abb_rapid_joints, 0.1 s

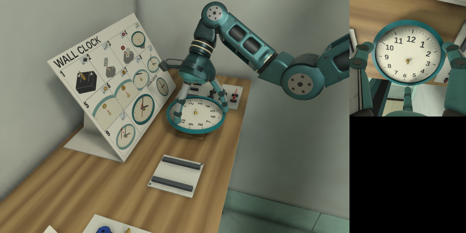R joints -41 36 83 43 -109 114, 397 369 935, -1 0 -100, 59 -81 0, 148, tips 0 -84 152, 74 42 152, -73 42 152. Torso joints 688. Base. Camera -207 576 1354, 79 -19 -58, -24 -97 -2
MoveAbsJ [-41.0,36.4,82.8,42.8,-109.1,113.5], vmax, fine, tool0;
g_MoveTo 147.8;
Set_thumb [0.0,-83.7,152.4];
Set_index [73.6,42.5,152.0];
Set_middle [-73.4,42.4,152.4];
Set_torso [687.9];
Set_base [0.0,0.0,0.0];

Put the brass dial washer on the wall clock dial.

MoveAbsJ [-40.7,36.1,84.2,42.8,-109.0,114.1], vmax, fine, tool0;
g_MoveTo 145.4;
Set_thumb [0.0,-78.7,152.4];
Set_index [68.1,39.0,152.0];
Set_middle [-67.9,39.4,152.4];
Set_base [-0.2,0.0,0.0];
